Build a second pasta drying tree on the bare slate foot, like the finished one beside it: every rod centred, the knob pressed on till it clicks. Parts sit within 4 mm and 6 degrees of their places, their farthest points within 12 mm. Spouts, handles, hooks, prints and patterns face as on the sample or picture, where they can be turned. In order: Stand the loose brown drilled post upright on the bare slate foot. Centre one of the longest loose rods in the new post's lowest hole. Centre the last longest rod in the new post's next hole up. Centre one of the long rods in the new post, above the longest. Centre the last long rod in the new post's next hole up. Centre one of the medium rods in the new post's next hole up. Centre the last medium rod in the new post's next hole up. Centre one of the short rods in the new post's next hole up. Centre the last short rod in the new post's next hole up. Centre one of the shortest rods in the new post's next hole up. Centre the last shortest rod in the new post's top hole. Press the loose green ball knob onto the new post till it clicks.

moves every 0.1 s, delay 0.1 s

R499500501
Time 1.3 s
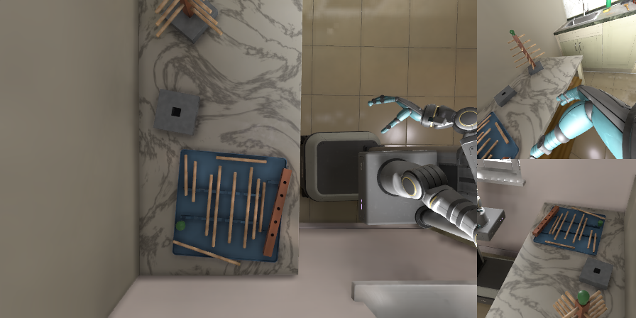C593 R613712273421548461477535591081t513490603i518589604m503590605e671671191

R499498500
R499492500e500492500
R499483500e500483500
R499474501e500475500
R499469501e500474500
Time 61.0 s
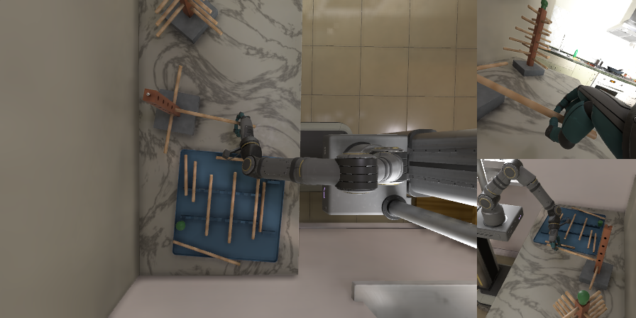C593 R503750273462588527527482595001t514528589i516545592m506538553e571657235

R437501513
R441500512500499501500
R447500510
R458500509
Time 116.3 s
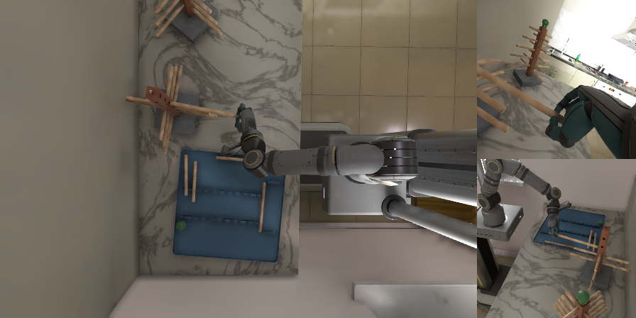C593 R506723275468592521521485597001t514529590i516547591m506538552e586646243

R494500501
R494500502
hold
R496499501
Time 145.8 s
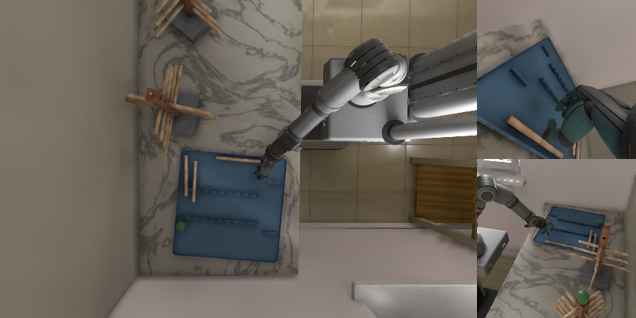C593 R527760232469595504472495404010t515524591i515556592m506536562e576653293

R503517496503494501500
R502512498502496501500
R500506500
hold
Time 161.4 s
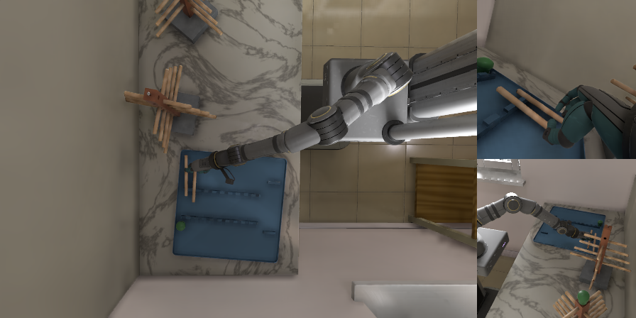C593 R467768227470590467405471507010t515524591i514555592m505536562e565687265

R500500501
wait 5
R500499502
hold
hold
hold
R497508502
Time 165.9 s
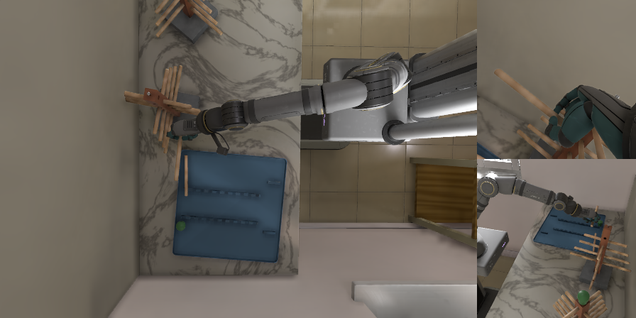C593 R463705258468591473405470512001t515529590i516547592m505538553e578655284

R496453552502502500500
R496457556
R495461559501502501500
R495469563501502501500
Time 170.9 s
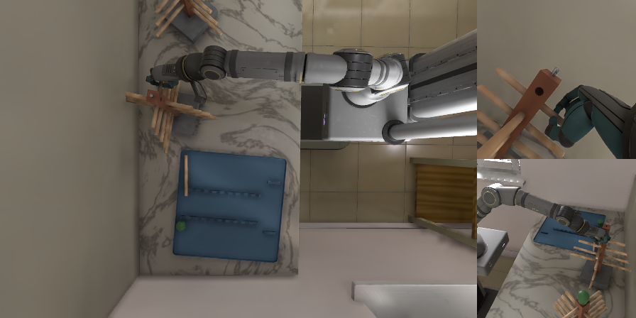C593 R450704295465593486407468517001t515529590i516547592m505538553e568660293

Rt500499500i500501500
Rt499498500i500502500
Rt500498499i500502499
Rt500497499i500502499
Rt499494500i499508499m500499503
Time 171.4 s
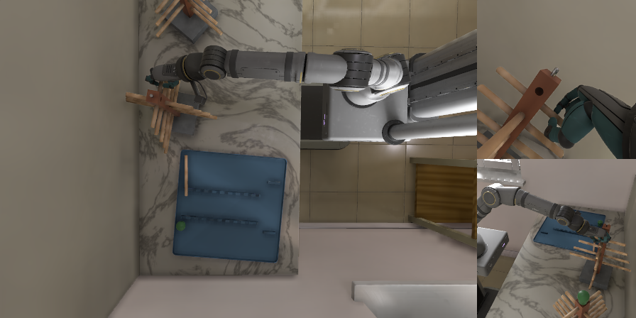C593 R450704295465593486407468517004t515526590i515549592m505538553e568660293

Rt499496501i499506500m500500505
Rt500499501m500500505
Rm500500505
R504492502m500500504
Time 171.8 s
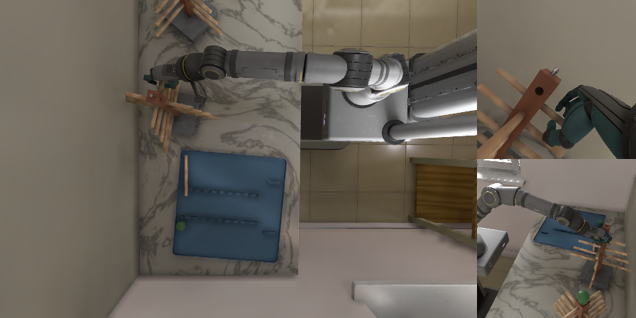C593 R450704295465593486407468517012t514522591i514555592m505537557e568660293

R512479505m500499503
R524467503499499500500m500500502
R536461496498498499500
R544468482496497499500
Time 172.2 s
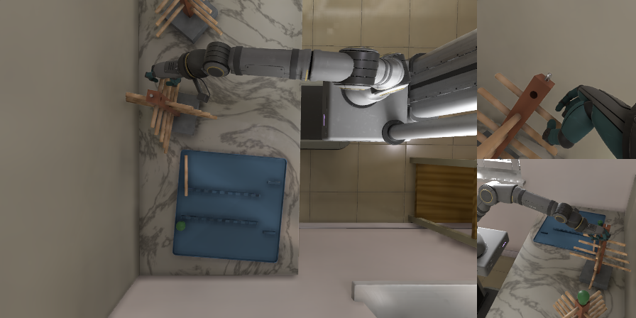C593 R453699295465593486407468517011t515523591i514556592m505536562e572656294

R547481468496496498500
R543500457496496498500
R535516450496496498500
R525530448496496498500
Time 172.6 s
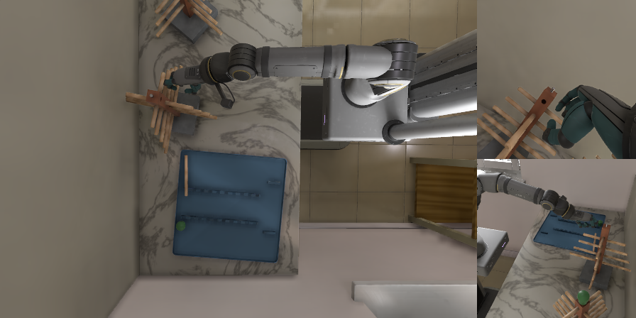C593 R469691286467592480406469514011t515523591i514556592m505537562e587647293

R515539448496496498500
R507546451496496498500
R500550454496496498500
R495553458496496498500
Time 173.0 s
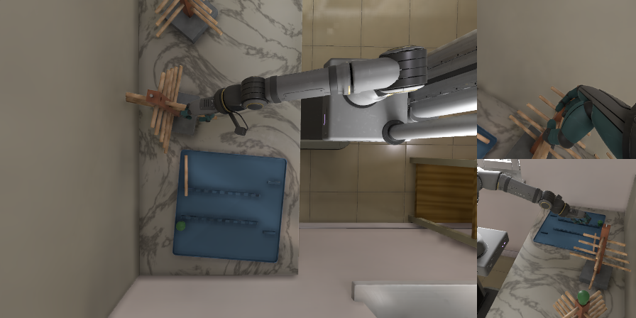C593 R475703268470592474405472511011t515523591i514556592m505537562e589646289

R491555461496496498500
R488556464496496498500
R485557467496496499500
R483558469496496499500
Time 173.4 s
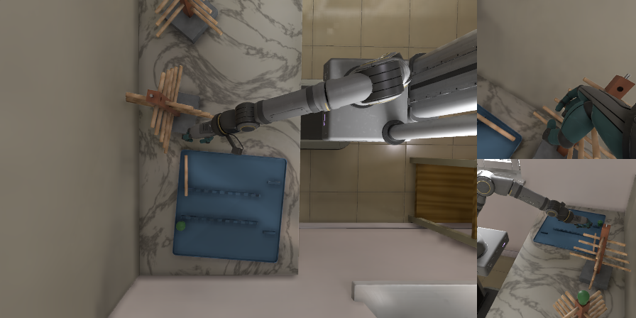C593 R473722253474591469404475508011t515523591i514556592m505537562e579653285

R481559471496496499500
R479559474496496498500
R478559477495497498500
R479556481496497498500
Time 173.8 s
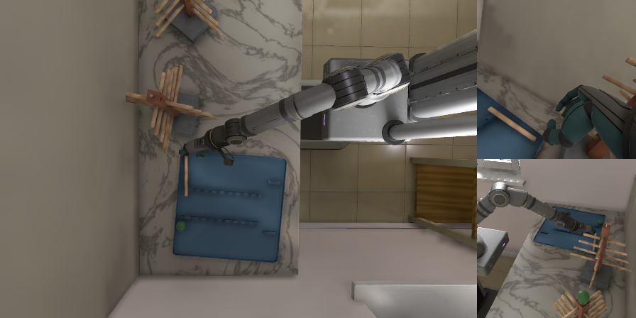C593 R467743242477590464403477504011t515523591i514556592m505537562e566667284

R481550485496497499500
R484541489497497500500
R488532494498498500500
R492523497
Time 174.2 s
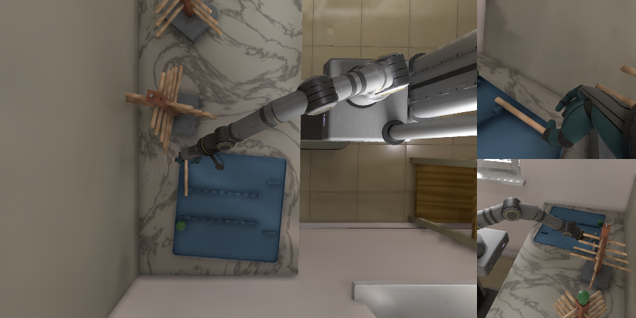C593 R460761236480589459402479502011t515523591i514556592m505537562e556685284

R495516499499499500500
R497509500
R498504501
hold
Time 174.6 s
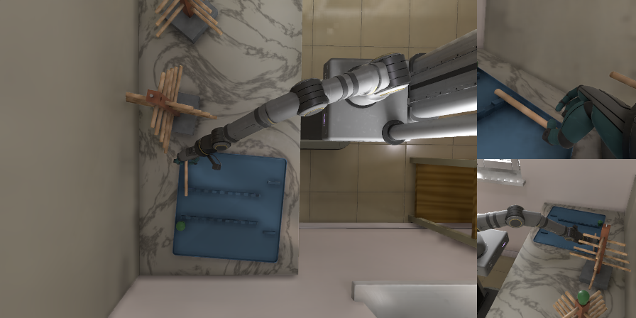C593 R458768235481589458402480501011t515523591i514556592m505537562e554693284

hold
hold
R498509500
R496518500
R495523500
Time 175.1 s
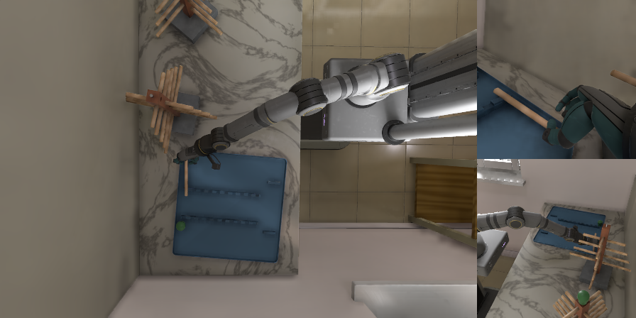C593 R457769235481589458402479501011t515523591i514556592m505537562e554694284

R495520501
R497513501
hold
hold
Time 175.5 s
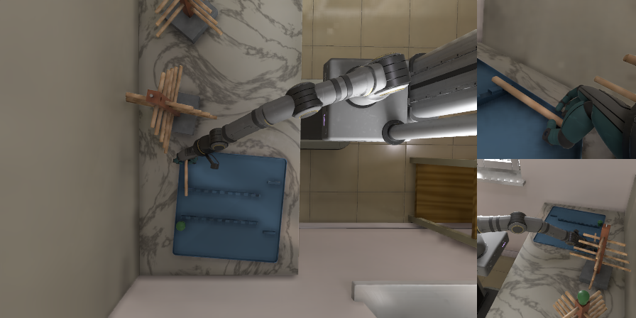C593 R456776235481589458402479500011t515523591i514555592m505537562e553702284

hold
Rt500503500i500498501
Rt500505500i500496501
hold
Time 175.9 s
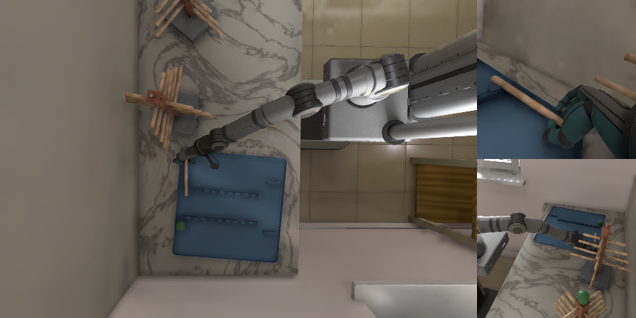C593 R455776235481589458402479501009t515524591i515555591m505537562e553703284

Ri501495500
Ri501495500
Rt500501500i501495500
Rt500498499i500499499
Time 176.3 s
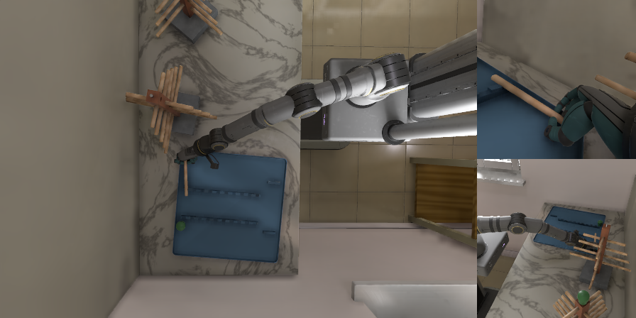C593 R455776235481589458402479501003t515528591i516549592m505537562e553703284

Rt501505496i501494496m500500499
Rt501513493i502488492m500500497
Rt502517490i503485490
R500497501t502516491m500500497
R500487501t501515492i502485491m500500497
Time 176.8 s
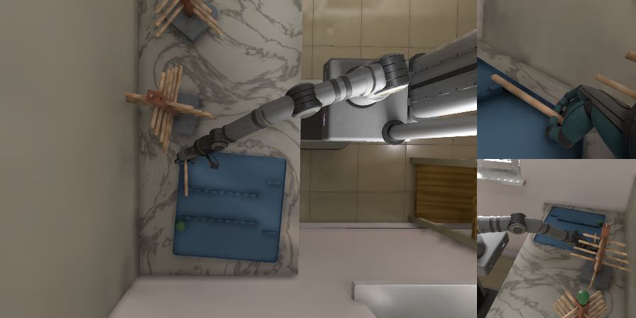C593 R456776235481589458402479501001t515529589i516548591m505537560e553703284

R501476501500501499500t501511495i502488494
R501468501500504496500t501507497i501492496m500500497
R502465502500508492500
R504464503500512488500m500500498
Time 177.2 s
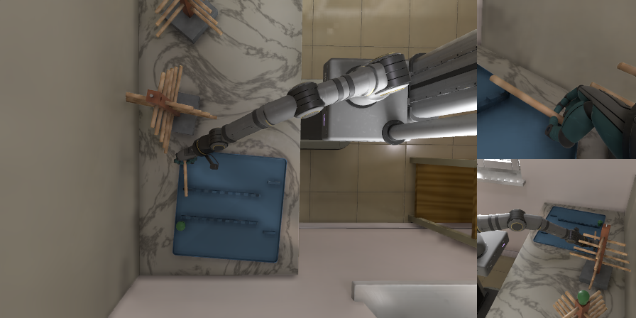C593 R456770235482589458402481502001t514529590i515547591m505537556e554697282

R505463505499516486500t501508496i502492495m500500498
R507464506499517485500t501510495i502490494
R508465507498518485500t502512494i503488493m500501498e515488480
R509466508498517485500t502514492i502486491e513490486
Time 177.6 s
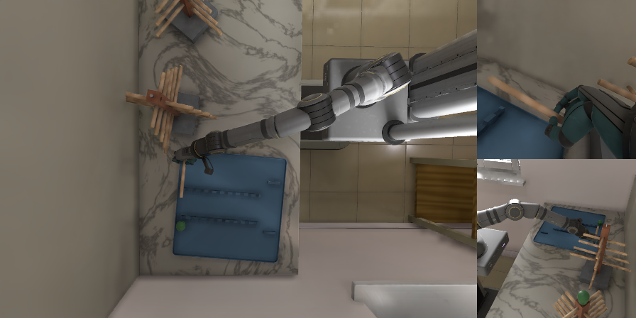C593 R458759236489591460402496518001t515529590i517547591m505537554e559690273

R511467509497517485500t502516491i502485490e509489492
R512469510496517485500t502515492i503486491
R513470512495517486500t502513493i503488492
R513470512494517486500t502514492i503487491
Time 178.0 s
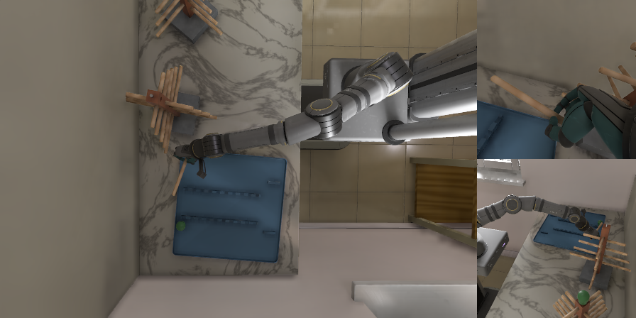C593 R461747239497591458408514538001t515529590i516547591m505538553e563686269

R513470512493517486500t502510495i502490494
R514471513492517486500t501507497i501493496
R515472513492517486500
R516472514491516487500
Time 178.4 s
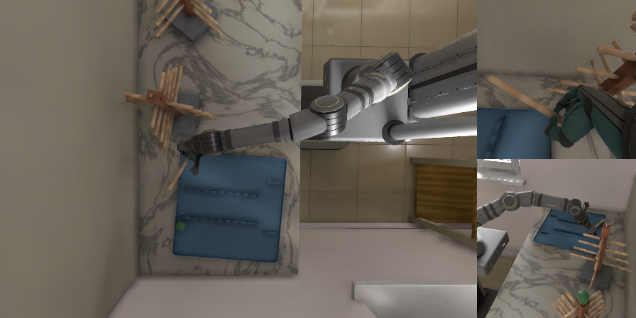C593 R466737242502587450422532553002t515529590i516547592m505538553e564681271

R516472514491516488500t501508496
R516473515490516488500
R517473515489517489500
R518474515488517489500
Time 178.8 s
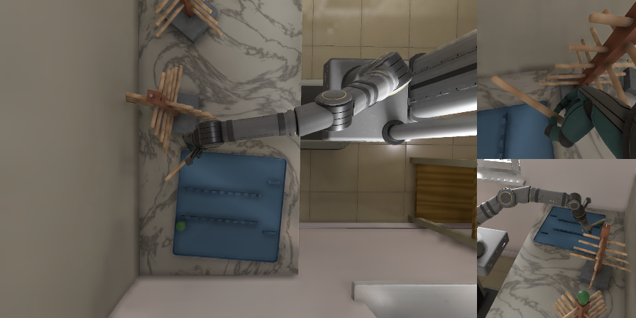C593 R472727246504580440440549563002t515528590i515547592m505538553e565675273

R518475515488517490500
R518476516488516491500
R519476517487516491500
R520476517486517492500
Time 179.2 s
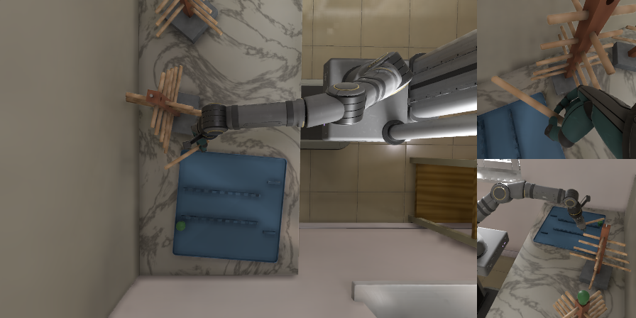C593 R478718251499570429460565565002t515528590i515547592m505538553e569666276

R520477518486517492500
R520478518486517494500
R520478519486516494500
R521479519486516495500i502492495
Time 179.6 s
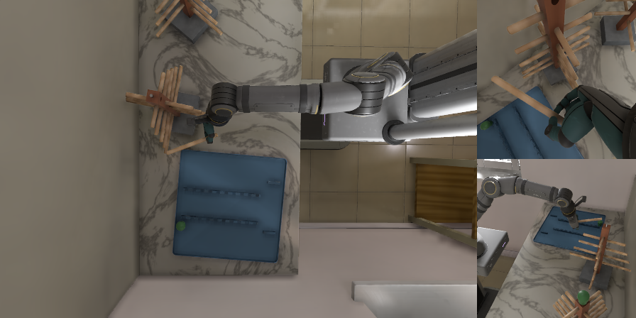C593 R484710256489558419479578559002t515528590i515547592m505538553e576657280

R521480520485516496500t501509495i502491494
R520481522485517497500t501511494i502489493
R519482523485517497500t501509495i501491494
R515485525485516498500t501509496i501491495
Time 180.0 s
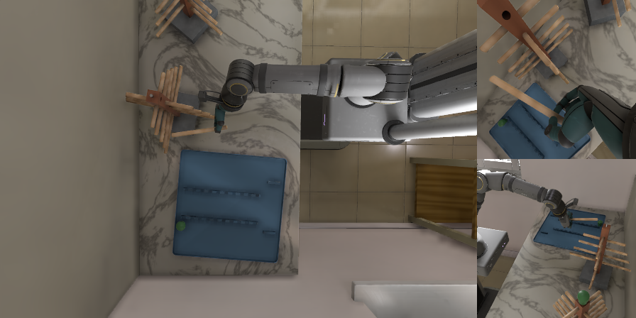C593 R491702263474544414494588547002t515528590i516547591m505538553e585649286

R509488526485516499500t501508497i501492496
R499492523487514499500
R490495518489512500500e499501502
R485498511492509500500
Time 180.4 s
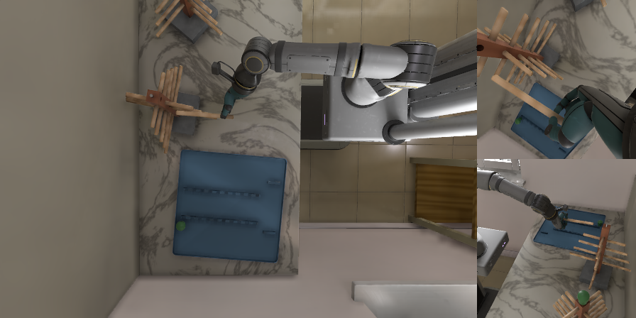C593 R494697271458529414503595531002t515528590i515547592m505538553e592644292

R484500507494506501500
R486500504496504500500t501509496i502491495
R488500503t501508496i502492495
hold
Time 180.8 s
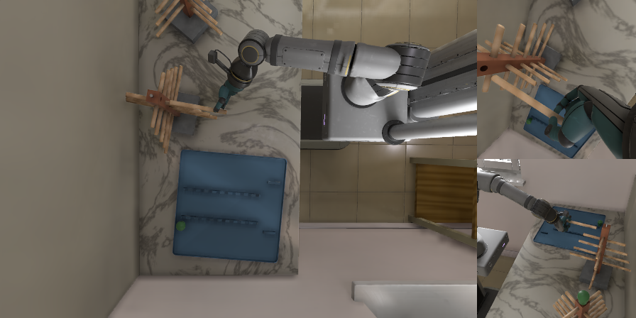C593 R489697274450522416505597522002t515528590i516547592m505538553e589646291

R496500501500500501500
R499500501
hold
hold
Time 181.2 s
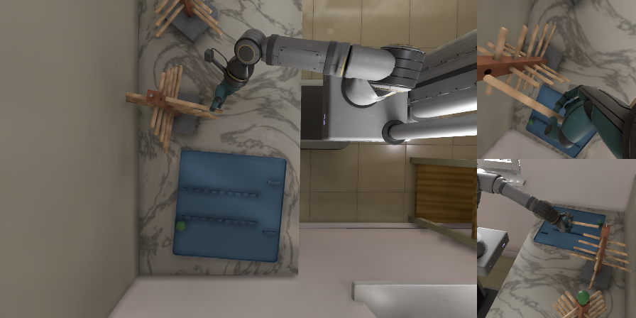C593 R487697274450521416504598522002t515528590i517547592m505538553e587647291

R498499501499499497500
R497499502499499494500
R495499502498498491500
R495499503498498491500
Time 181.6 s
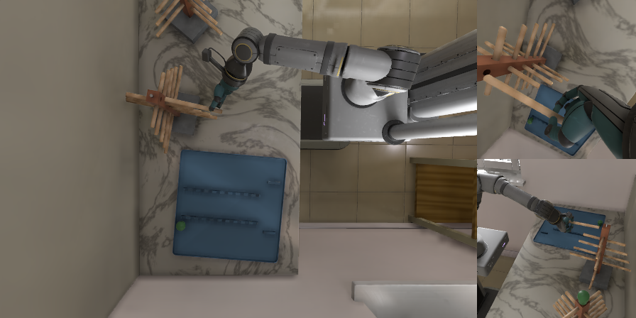C593 R487697274452522415508597521002t515528590i517547592m505538553e586648291

R495499502
R495500502
R496500502500500499500
R496500502
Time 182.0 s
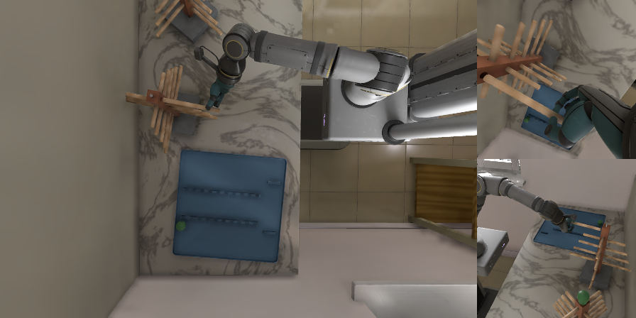C593 R485697275454524414514597520002t515528590i517547592m505538553e581651290

R496499502
R495500501
R494500501t502508497
R493500502
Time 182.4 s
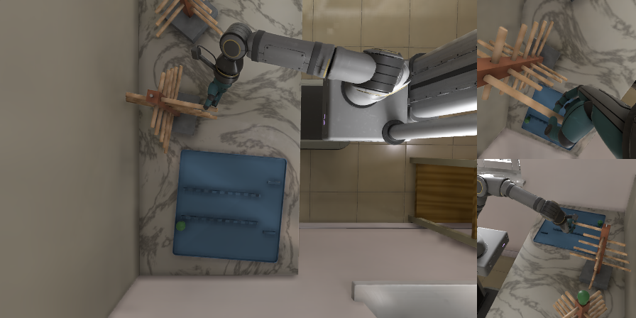C593 R483697275455524414515597520002t515528590i517547592m505538553e579652290

hold
hold
hold
hold
R489499503
